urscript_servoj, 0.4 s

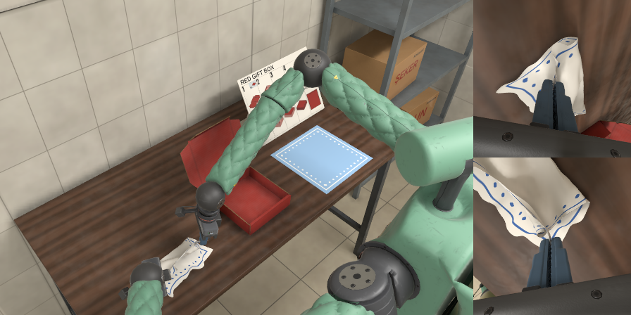R joints 109 0 -119 103 -83 51 36, 617 260 57, 9 14 -99, 89 -46 1, 2. L joints 67 89 -83 126 82 -44 -82, 609 443 46, 41 -36 -84, 76 -38 53, 2. Torso joints 608. Base. Camera -81 777 1214, 53 -51 -68, -70 -72 0
servoj([1.9106, -0.0068, -2.0768, 1.7981, -1.4429, 0.8895, 0.6252]) # right
rq_move(251) # right
servoj([1.1662, 1.5591, -1.4480, 2.2025, 1.4376, -0.7703, -1.4322]) # left
rq_move(251) # left
set_torso([0.608])
set_base([0.000, 0.000, 0.0000])

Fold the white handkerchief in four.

servoj([1.9100, -0.0070, -2.0773, 1.7998, -1.4448, 0.8864, 0.6314]) # right
rq_move(254) # right
servoj([1.1637, 1.5604, -1.4496, 2.2040, 1.4344, -0.7650, -1.4379]) # left
rq_move(255) # left
set_base([0.000, 0.000, -0.0001])
